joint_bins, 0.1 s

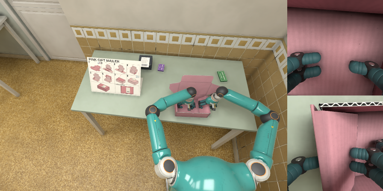R joints 118 59 -74 93 101 -82 -28, 556 -92 39, 1 19 -98, 2 98 19, 41, tips 0 -29 129, 12 29 131, -12 29 131. L joints 119 45 -77 83 94 -89 -26, 566 50 2, -1 -1 -100, 1 100 -1, 40, tips 0 29 129, 12 -28 131, -12 -28 130. Torso joints 320. Base. Camera -15 318 1174, 51 5 -86, 4 -100 -3

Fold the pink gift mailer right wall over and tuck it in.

130 128 124 138 115 130 139 80 128 128 128 128 128 128 128 128 128 128 128 128 128 128 128 128 87 128 128 128 128 128 128 128 128 128 128 128 128 128
